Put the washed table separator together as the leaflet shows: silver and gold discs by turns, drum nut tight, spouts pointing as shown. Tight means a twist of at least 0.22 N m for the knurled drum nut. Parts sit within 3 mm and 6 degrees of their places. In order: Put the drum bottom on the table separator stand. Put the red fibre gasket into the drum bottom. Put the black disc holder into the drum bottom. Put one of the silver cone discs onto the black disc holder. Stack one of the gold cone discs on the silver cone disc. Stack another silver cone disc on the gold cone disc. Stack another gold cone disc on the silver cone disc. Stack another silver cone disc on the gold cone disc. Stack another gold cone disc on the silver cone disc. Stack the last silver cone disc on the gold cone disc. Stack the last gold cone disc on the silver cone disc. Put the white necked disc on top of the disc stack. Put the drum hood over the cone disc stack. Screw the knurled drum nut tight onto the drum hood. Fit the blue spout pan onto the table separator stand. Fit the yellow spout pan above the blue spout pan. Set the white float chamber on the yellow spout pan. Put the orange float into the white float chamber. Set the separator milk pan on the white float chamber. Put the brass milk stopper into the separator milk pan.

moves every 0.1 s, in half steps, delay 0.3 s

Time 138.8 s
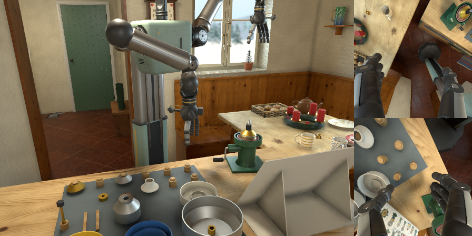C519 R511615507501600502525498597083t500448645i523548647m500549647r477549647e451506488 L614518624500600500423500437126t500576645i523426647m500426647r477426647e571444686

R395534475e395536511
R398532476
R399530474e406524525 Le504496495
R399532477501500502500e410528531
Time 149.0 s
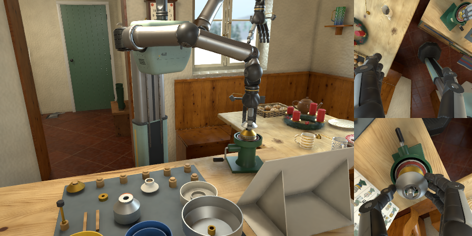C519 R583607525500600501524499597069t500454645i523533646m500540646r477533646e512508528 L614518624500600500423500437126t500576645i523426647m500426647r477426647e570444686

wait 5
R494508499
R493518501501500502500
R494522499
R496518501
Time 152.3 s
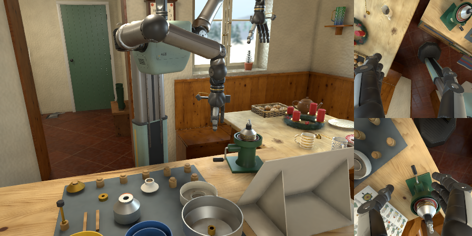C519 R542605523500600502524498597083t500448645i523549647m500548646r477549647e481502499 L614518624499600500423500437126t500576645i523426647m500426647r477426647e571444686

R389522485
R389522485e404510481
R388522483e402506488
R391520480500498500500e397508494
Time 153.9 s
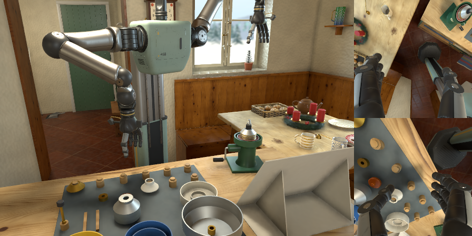C519 R448625501501600502524498597082t500449645i523549647m500548646r477549647e386516505 L614517624500600500423500437126t500576645i523426647m500426647r477426647e571444685

R402522452
R403522453
R402524455
R406528457500502500500
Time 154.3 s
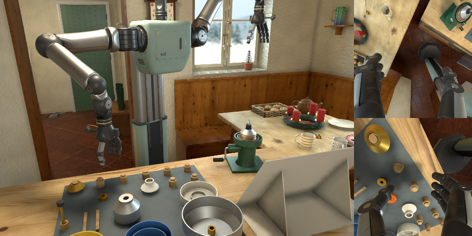C519 R426630490501600502524498597082t500449645i523549647m500548646r477549647e373516518 L614517624500600500423500437126t500576645i523426647m500426647r477426647e571444685

R414528461
R433526469
R454520480
R475512491
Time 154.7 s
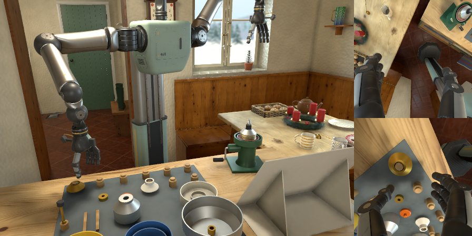C519 R405636480501600503524497597082t500449645i523549647m500548646r477549647e369516523 L614517624500600500423500437126t500576645i523426647m500426647r477426647e571444685

R489508499
hold
hold
hold
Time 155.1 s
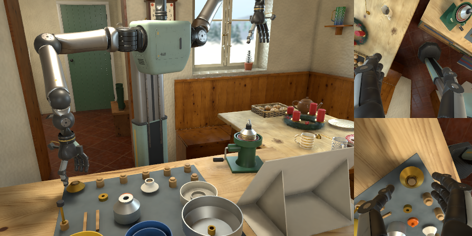C519 R396640476501600502524498597082t500449645i523549647m500548646r477549647e370516522 L614517623500600500423500437126t500576645i523426647m500426647r477426647e571444685

R500498503
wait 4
R504498505
R505498504
hold
hold
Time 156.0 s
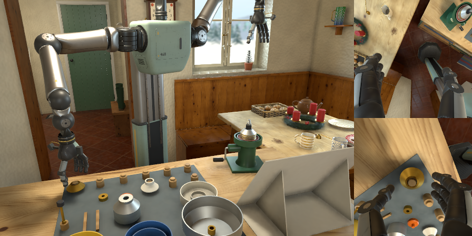C519 R396641476501600502524498597082t500449645i523549647m500548646r477549647e370516521 L614517624500600500423500437126t500576645i523426647m500426647r477426647e571444685

hold
R501518502
R500538500
R502544499498498501500
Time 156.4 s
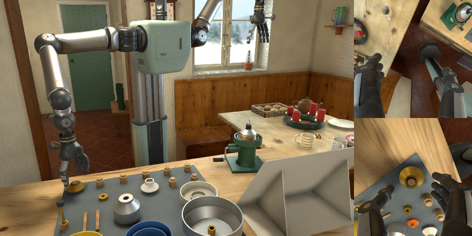C519 R397641476501600502524498597082t500449645i523549647m500548646r477549647e370516521 L614517624500600500423500437126t500576645i523426647m500426647r477426647e571444685

R500542500
R500530503
R500514503
hold
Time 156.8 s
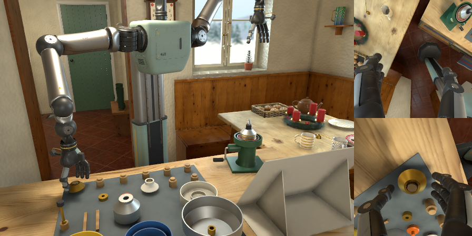C519 R397649475500600502524498597082t500449645i523549647m500548646r477549647e374518517 L614517624500600500423500437126t500576645i523426647m500426647r477426647e571444685

R500498503
R500498503
hold
hold
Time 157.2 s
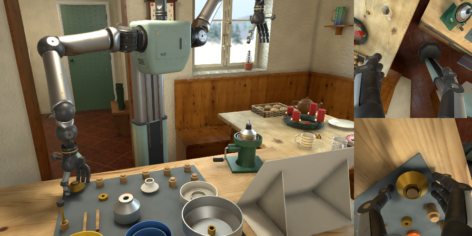C519 R397652476500600502524498597082t500449645i523549647m500548646r477549647e376519514 L614517624500600500423500437126t500576645i523426647m500426647r477426647e571444685

Rt500504500i500496500m500496500r500496500
Rt500505500i500495500m500495500r500495500
Ri500495500m500495500r500495500
Rt500503500i500495500m500495500r500495500
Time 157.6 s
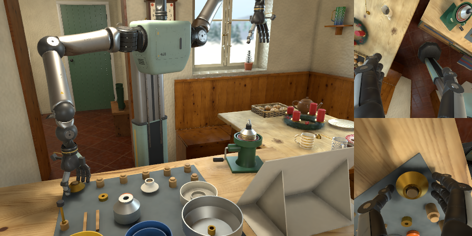C519 R397652476500600502524498597082t500449645i523549647m500548646r477549647e376519514 L614517624500600500423500437126t500576645i523426647m500426647r477426647e571444685

Rt500502500i500495500m500495500r500495500
Rt500503500i500495500m500495500r500495500
Rt500503500i500495500m500495500r500495500
Rt500499500i500495500m500500501r500495500
Ri500495500r500495500
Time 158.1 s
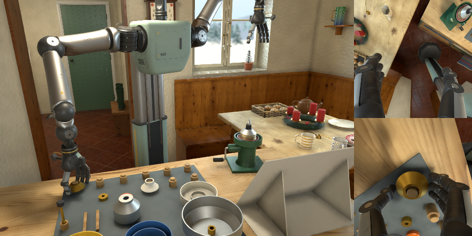C519 R397652476500600502524498597071t500453645i523542647m500542646r477542647e376519514 L614517624500600500423500437126t500576645i523426647m500426647r477426647e571444685

Ri500495500r500495500
Ri500495500r500495500
Ri500495500m500500499r500495500
Ri500501500r500495500
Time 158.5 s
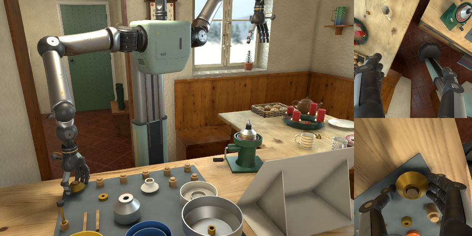C519 R397652476500600502524498597071t500453645i523536647m500542647r477536647e376519514 L614517624500600500423500437126t500576645i523426647m500426647r477426647e571444685

Rt500503500i500499500m500499499r500499500
Rt500506500i500499500m500498500
Ri500498500
Ri500497500m500498500r500498500
Rt500505500m500498500r500497499
hold
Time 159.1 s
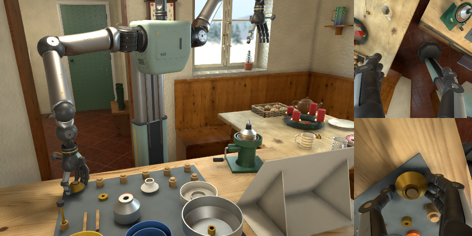C519 R397652476500600502524498597070t500453645i523533647m500541646r477533647e376519514 L614517624500600500423500437126t500576645i523426647m500426647r477426647e571444685

hold
R500478503
R502456503
R515444506
R533440513
R562442521
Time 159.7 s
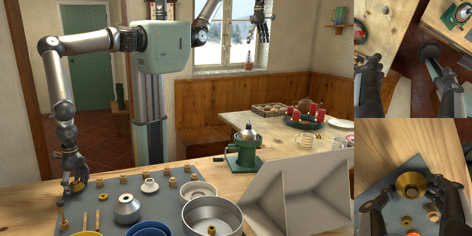C519 R397651476500600502524498597069t500454645i523533647m500540647r477533646e375518515 L614517623500600500423500437126t500576645i523426647m500426647r477426647e571444685

R585450525
R596456527
R604460526
R600464528
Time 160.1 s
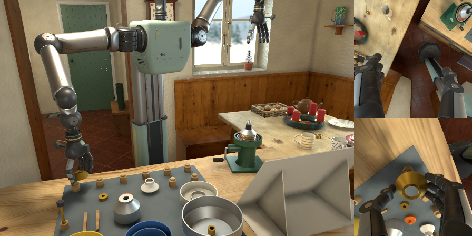C519 R402640477500600501524499597069t500454645i523533647m500540647r477533646e371516521 L613517624500600500423500437126t500576645i523426647m500426647r477426647e571444685

R599464530502500499500
R599464530
R600464528
R600464528
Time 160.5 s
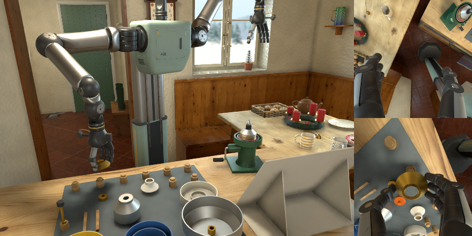C519 R426630483500600501524499597069t500454645i523533647m500540647r477533646e375516516 L614517624500600500423500437126t500576645i523426647m500426647r477426647e571444685

R602466530
R603466529
R603464529
R600466528e587492453
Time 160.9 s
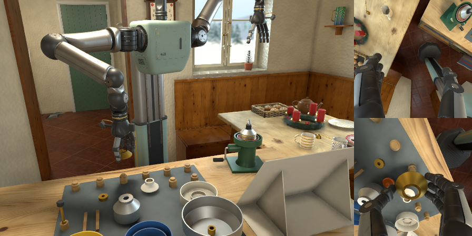C519 R448622489501600502524498597069t500454645i523533647m500540647r477533646e385517506 L614517624500600500423500437126t500576645i523426647m500426647r477426647e571444685

R600468528e597484455
R602468530e603476460
R602468530e608468467
R603468529e613464476
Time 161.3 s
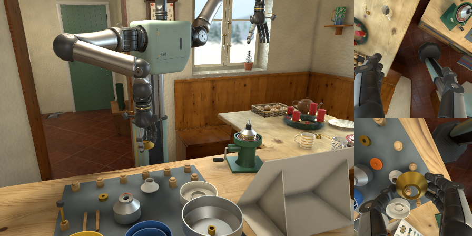C519 R471615495501600502524498597069t500454645i523533647m500540647r477533646e402517496 L614517624500600500423500437126t500576645i523426647m500426647r477426647e571444685

R603470529500500497500e610458485
R602470530e610462495
R602470530e611468503
R603474532e613462511
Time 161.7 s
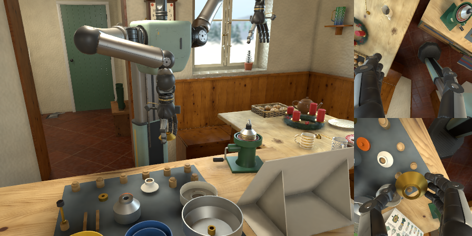C519 R490609501500600502524498597069t500454645i523533647m500540647r477533646e426510488 L614517624500600500423500437126t500576645i523426647m500426647r477426647e571444685

R602474530e607470518
R602474527e601482523
R600476528e598492528
R602480530e598496535
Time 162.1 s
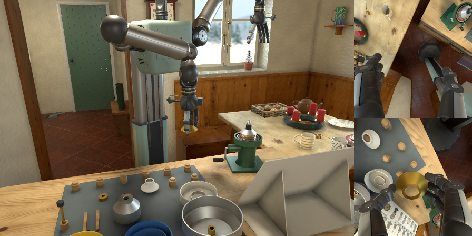C519 R516603508501600503524497597069t500454645i523533647m500540647r477533646e450501489 L614518624500600500423500437126t500576645i523426647m500426647r477426647e571444686

R603482532502500499500e597486544
R602482530e598476555
R603482529e595484561
R603486529
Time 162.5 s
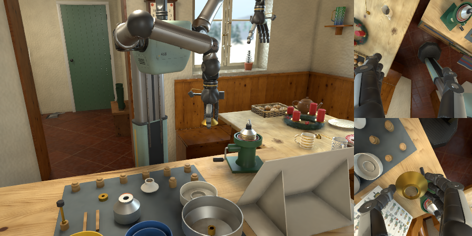C519 R539598514501600503524497597069t500454645i523533647m500540647r477533646e472499495 L614518624500600500423500437126t500576645i523426647m500426647r477426647e571444686

R603490529
R598498528
R587506524
R559522517
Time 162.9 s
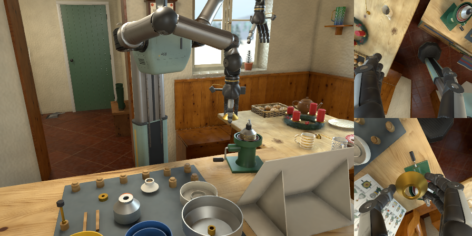C519 R563595520501600503523497597069t500454645i523533647m500540647r477533646e493496508 L614518624500600500423500436126t500576645i523426647m500426647r477426647e571444686

R530540510
R508548501
R496542498
R494528499
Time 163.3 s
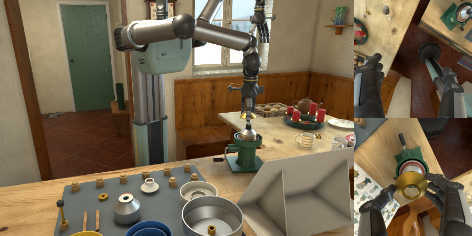C519 R581596525501600503523497597069t500454645i523533647m500540647r477533646e509501524 L614518624500600500423500437126t500576645i523426647m500426647r477426647e571444686

R496514501
hold
hold
hold
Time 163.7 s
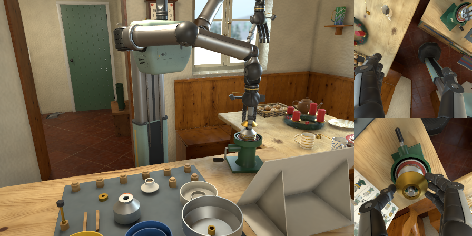C519 R583606525501600503523497597069t500454645i523533647m500540647r477533646e511507526 L614518624500600500423500437126t500576645i523426647m500426647r477426647e571444686

hold
hold
hold
R494498499
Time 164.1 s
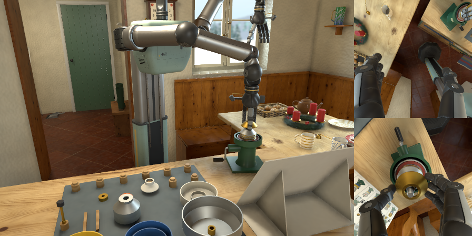C519 R583607526501600503523497597069t500454645i523533647m500540647r477533646e511508526 L614518624500600500423500436126t500576645i523426647m500426647r477426647e571444686

R492498499
hold
hold
hold
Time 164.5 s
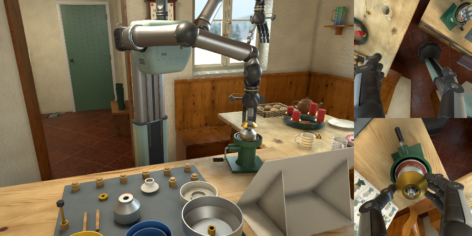C519 R583607525502600503523497597069t500454645i523533647m500540647r477533646e511508526 L614518624500600500423500437126t500576645i523426647m500426647r477426647e571444686

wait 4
R496500501i500496499r500498500
R497510500
R497518500500500503500
R496520501
R496518501
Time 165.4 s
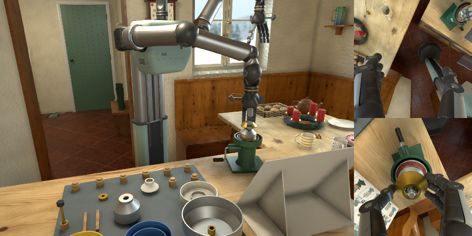C519 R583607525502600503523497597069t500454645i523533647m500540647r477533646e511508526 L614518624500600500423500437126t500576645i523426647m500426647r477426647e571444686

R496518501
R496516501
R496512501
R497506500
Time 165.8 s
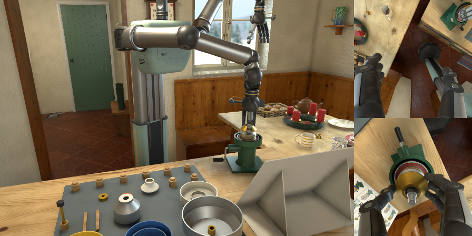C519 R583612525500600503523497597069t500454645i523533647m500540647r477533647e512511528 L614518624500600500423500437126t500576645i523426647m500426647r477426647e571444686

hold
R496500501
hold
hold
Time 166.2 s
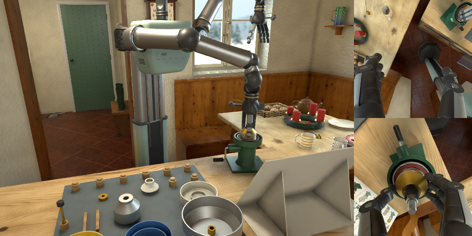C519 R583615525500600503523497597069t500454645i523533647m500540647r477533647e513513528 L614518624500600500423500437126t500576645i523426647m500426647r477426647e571444686

R496498501t500504500i500498500
R496496501t500501500i500499500m500499500r500499500
Rt500499500i500501500m500501500r500501500
R496494501
R493478501t500499500i500501500m500502500r500501500
R486462501t500499500i500501500r500502500
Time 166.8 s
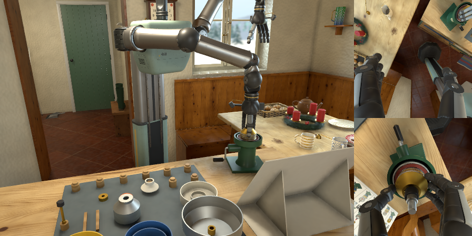C519 R583615525500600503523497597069t500453645i523533647m500540647r477533647e513513528 L614518624500600500423500437126t500576645i523426647m500426647r477426647e571444686

R459458496500502500500t500497500i500503500m500504500r500504500
R427466494500502500500t500493500i500509500m500507500r500509500
R405484488500502500500i500513500m500507500r500512500
R395504488500502500500t500496500i500512500r500511500
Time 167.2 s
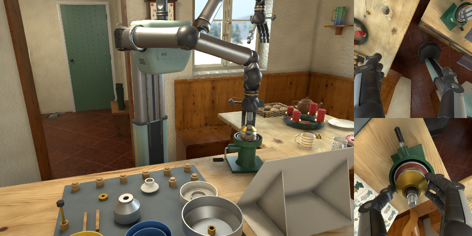C519 R582610525500600503523497597072t500452645i523534647m500541647r477534647e511510526 L614518624500600500423500437126t500576645i523426647m500426647r477426647e571444686

R395516488500504500500t500499500
R396522490500506500500t500502500
R396526487500506500500e422508449
R400526482501504502500t500503500r500501500e426504456
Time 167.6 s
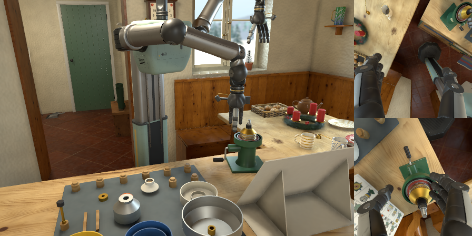C519 R563607523501600502525498597084t500446645i523546647m500548647r477545647e496505509 L614517624500600500423500437126t500576645i523426647m500426647r477426647e571444686

R399526474501504502500e425506462
R400526469500506500500
R398528463500506500500
R404524458500506500500
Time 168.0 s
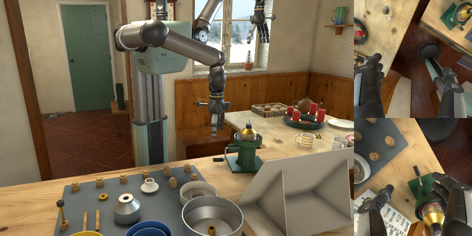C519 R541613520501600502529498596083t500448645i523549647m500549647r477548647e478506497 L614518624499600500423500436126t500576645i523426647m500426647r477426647e571444686

R408524453500506500500
R408526450500506500500e416508486
R413524443500506500500e420502491
R414522438498506501500
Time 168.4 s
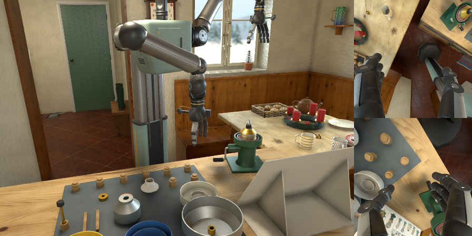C519 R520618512501600502533498594082t500449645i523549647m500549647r477549647e459509490 L614518624500600500423500437126t500576645i523426647m500426647r477426647e571444686

R419522434500506500500
R421526434501504502500e421526503 Le505500496
R420526433500504500500
R421528434500506500500
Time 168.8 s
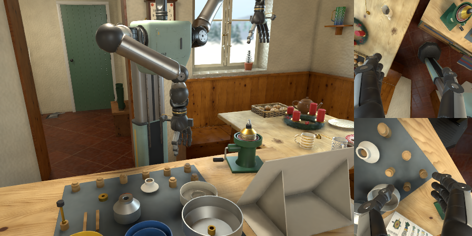C519 R501624499501600501538498593082t500449645i523549647m500549647r477549647e440510487 L614517624500600500423500436126t500576645i523426647m500426647r477426647e571444686

R427530438
R432530444498504501500e457522510
R447528458e469524509
R465522474
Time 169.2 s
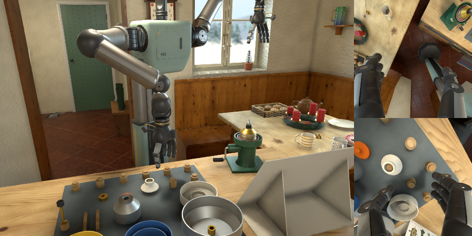C519 R486629486501600502541498591082t500449645i523549647m500549647r477549647e423514489 L614518624500600500423500437126t500576645i523426647m500426647r477426647e571444686

R482514486499502498500
R492508496
hold
R500500503
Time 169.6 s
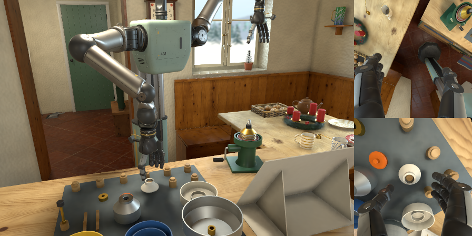C519 R473636475501600502543498590082t500449645i523549647m500549647r477549647e416518491 L614517624500600500423500437126t500576645i523426647m500426647r477426647e571444686

hold
hold
R498498501
hold
hold
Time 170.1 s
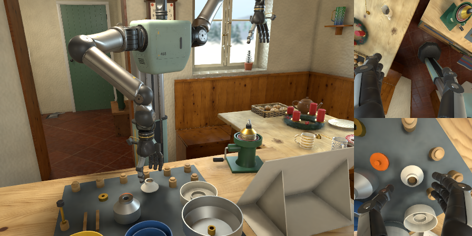C519 R472638474501600501543498590082t500449645i523549647m500549647r477549647e416519491 L614517624500600500423500437126t500576645i523426647m500426647r477426647e571444686

hold
R500498503
R502498503
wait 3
R500516503
R500534503
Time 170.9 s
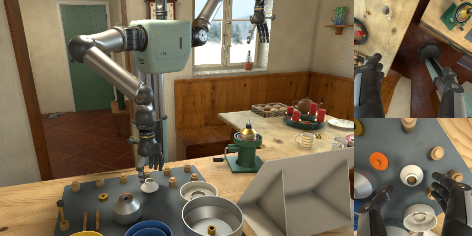C519 R473637474501600501543498590082t500449645i523549647m500549647r477549647e416519491 L614517624500600500423500437126t500576645i523426647m500426647r477426647e571444686

R498544501
R498548501500498500500
R498544501
R498534501
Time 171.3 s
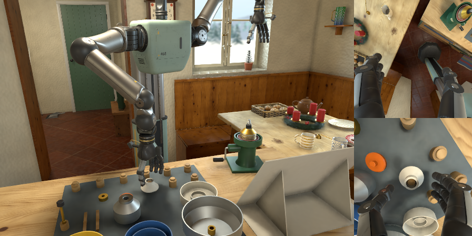C519 R473643474501600502544498590082t500449645i523549647m500549647r477549647e417521491 L614517624500600500423500437126t500576645i523426647m500426647r477426647e571444686

R500518503
R497510502
R498502501
hold
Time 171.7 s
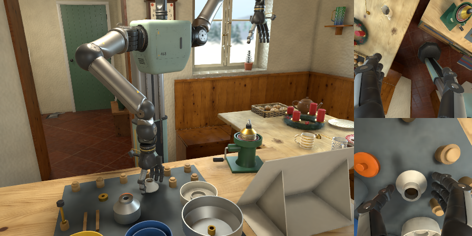C519 R473651474501600502543498590082t500449645i523549647m500549647r477549647e421526490 L614518624500600500423500437126t500576645i523426647m500426647r477426647e571444686

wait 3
Rt500503500i500497500m500497500r500497500
Rt500505500i500496500m500495500r500495500
Ri500495500m500495500
Ri500495500m500495500r500495500
Rt500503500i500495500m500495500r500495500
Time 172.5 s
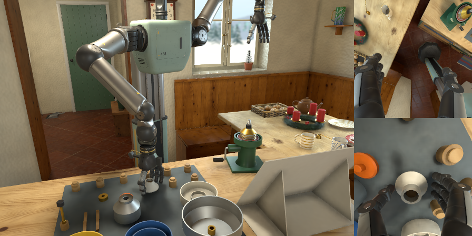C519 R472652474501600502543498590080t500450645i523548647m500548647r477547647e422527491 L614518624500600500423500437126t500576645i523426647m500426647r477426647e571444686

Ri500495500m500495500r500495500
Rt500503500i500495500m500495500r500495500
Rt500498500i500495500m500501500r500495500
Ri500495500m500501500r500495500
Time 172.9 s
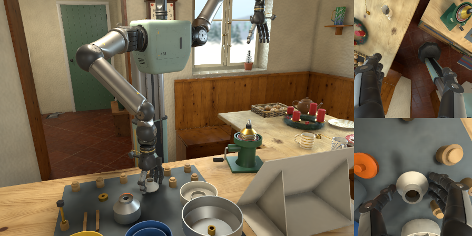C519 R472652474501600502543498590071t500453645i523543647m500542647r477542647e421527491 L614517624500600500423500437126t500576645i523426647m500426647r477426647e571444686

Ri500495500r500495500
Ri500495500r500495500
Ri500495500r500495500
Ri500495500r500495500
Ri500495500r500495500
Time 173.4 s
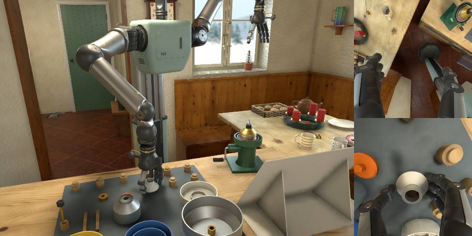C519 R472652474501600502543498590072t500452645i523536647m500542647r477535647e421527491 L614517624500600500423500437126t500576645i523426647m500426647r477426647e571444686

Rt500503500i500499500m500499500r500499500
Rt500507500m500497500
hold
Ri500498499r500498499
Ri500496499r500496499
hold
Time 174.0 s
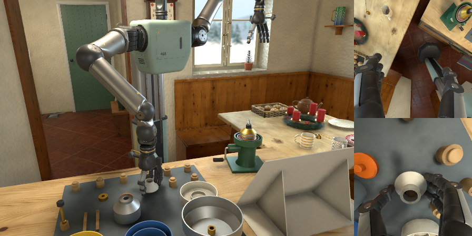C519 R472652474501600502543498590072t500452645i523532647m500541647r477532647e421527491 L614517624500600500423500437126t500576645i523426647m500426647r477426647e571444686

hold
R498478501
R500456503
R512442509
R527436515e509466493
